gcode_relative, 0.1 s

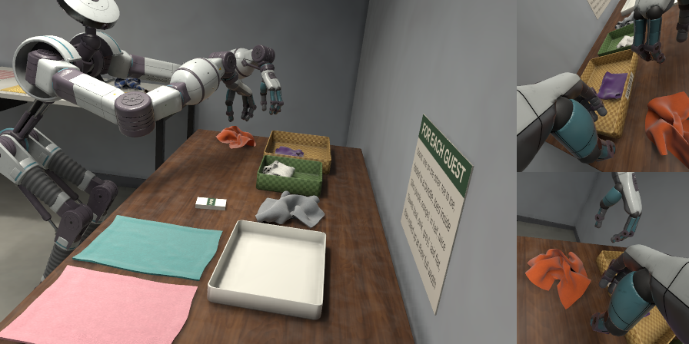R 772 52 951, 1 -1 -100, 64 77 0, 50, tips 21 23 153, 30 93 154, 6 93 155. L 873 260 954, 0 -1 -100, -64 77 -1, 50, tips 21 -23 153, 30 -93 154, 6 -93 154. Base. Camera 1089 -1870 1402, -10 94 -33, 99 14 9

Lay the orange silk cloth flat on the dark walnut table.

T1 G91 G1 X0.0 Y0.0 Z0.0 A0.0 B0.0 C0.0 S50.8
T2 G91 G1 X0.0 Y0.0 Z0.0 A0.0 B0.0 C0.0 S49.4
M100 (base) 1.5 -0.6 0.0
